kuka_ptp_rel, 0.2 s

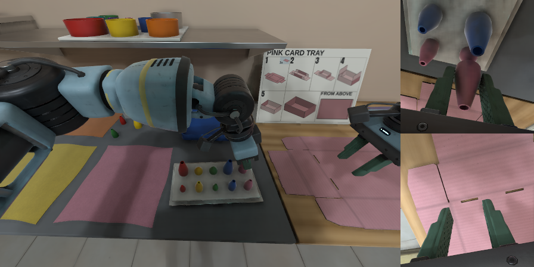R joints 146 75 -99 121 -77 99 -45, 412 -367 112, 1 1 -100, 100 1 1, 38. L joints 133 6 -94 96 -81 66 5, 443 -119 72, 3 -35 -94, 100 9 0, 31. Torso joints 348. Base. Head 2 44. Camera 216 2 392, 72 2 -70, 3 -100 0

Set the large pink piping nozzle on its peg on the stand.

L: PTP_REL {A1 -0.10, A2 -0.14, A3 -0.09, A4 -0.15, A5 -0.10, A6 -0.09, A7 -0.01}
L: GRIP(26.8)
